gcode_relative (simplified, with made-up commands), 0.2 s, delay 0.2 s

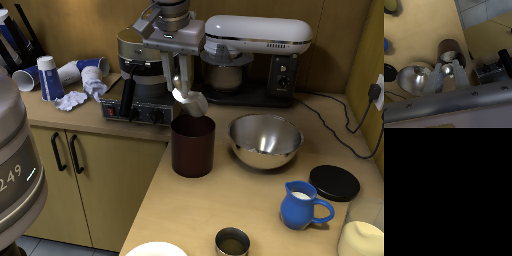R 430 221 1097, 2 24 -97, -99 12 1, 21. Camera 585 -388 1392, -17 82 -54, 98 21 1

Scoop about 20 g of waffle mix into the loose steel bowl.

G91 G1 X0.2 Y0.2 Z0.7 A0.0 B0.0 C0.0 S12.7
